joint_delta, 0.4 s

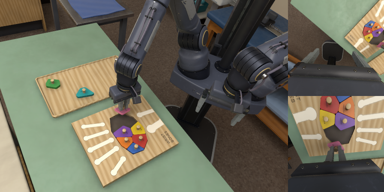R joints 12 28 -9 102 -20 46 -58, 438 -359 79, 0 0 -100, 79 -62 0, 13. L joints -40 38 -3 80 -15 75 43, 445 -37 240, 0 0 -100, 0 -100 0, 110. Torso joints 518. Base. Camera 946 -198 787, -64 -11 -76, -35 93 16

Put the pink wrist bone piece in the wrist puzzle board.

R509531510487493484469487
